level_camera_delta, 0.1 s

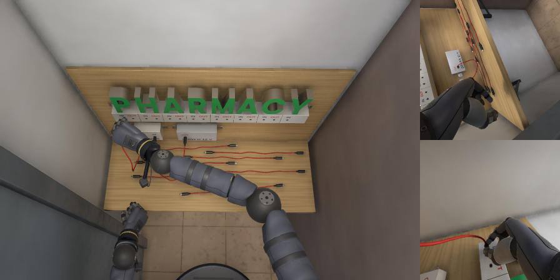R -286 985 459, -28 58 76, -87 -50 6, 0, tips 14 36 124, 17 57 125, 7 45 63, -10 43 56, -22 42 51. L -295 1219 230, -60 56 57, -76 -18 -63, 10, tips 15 -29 124, 15 -64 125, 7 -44 74, -10 -40 66, -21 -39 60. Base. Camera 1287, 0 92 39, 100 0 0

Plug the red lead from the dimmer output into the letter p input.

R499499494t502517494i502484493m500500500r500500500l501500500 L500500500500500500501i500500500m500500500r500499500l500500500 B500500500
